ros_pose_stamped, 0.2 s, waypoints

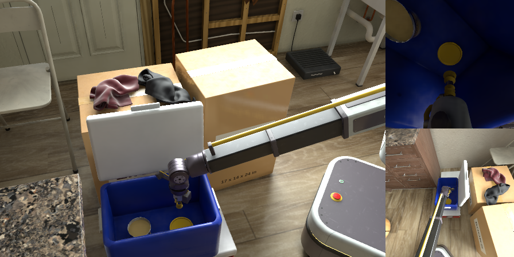R 705 505 388, 0 0 -100, 7 -100 0, 40. Camera 281 1187 1496, 36 -65 -67, -87 -49 1
pose: {position: {x: 0.7054, y: 0.5048, z: 0.3882}, orientation: {x: 0.999, y: 0.035, z: -0.001, w: 0.001}}
gripper: {position: 0.0400}

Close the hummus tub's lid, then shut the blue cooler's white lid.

pose: {position: {x: 0.7009, y: 0.5045, z: 0.3534}, orientation: {x: 0.999, y: 0.035, z: -0.001, w: 0.002}}
